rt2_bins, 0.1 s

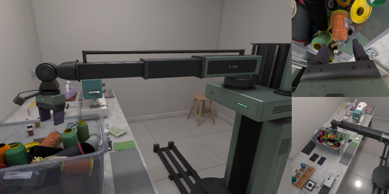R 931 -9 238, 7 6 -100, 75 -66 2, 64. Base. Camera 758 663 520, -28 -91 -31, -96 30 0

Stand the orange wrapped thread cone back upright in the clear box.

0 128 128 120 128 128 128 81 128 128 128
